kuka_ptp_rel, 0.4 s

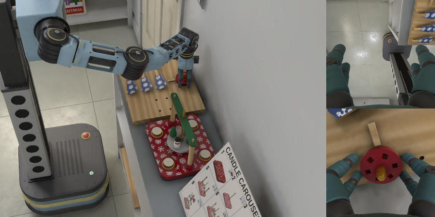R joints 71 15 -86 54 76 -79 -37, 578 -113 43, 0 0 -100, 24 97 0, 70, tips 19 -43 131, 19 43 131, -19 43 131, -19 -43 131. L joints 110 65 -89 117 -74 103 -37, 402 255 319, 0 0 -100, 0 -100 0, 112, tips 19 66 131, 19 -66 131, -19 -66 131, -19 66 131. Torso joints 726. Base. Camera 125 -1450 1475, 17 63 -76, 97 -22 4

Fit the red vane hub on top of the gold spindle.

R: PTP_REL {A1 0.05, A2 -0.25, A3 -0.01, A4 -0.42, A5 0.06, A6 -0.06, A7 -0.69}
R: GRIP(56.6)
R: SET_thumb({thumb_x 0.0, thumb_y 5.4, thumb_z 0.4})
R: SET_index({index_x 0.0, index_y -7.4, index_z 0.1})
R: SET_middle({middle_x 0.0, middle_y -6.8, middle_z 0.5})
R: SET_ring({ring_x 0.0, ring_y 7.4, ring_z -0.4})
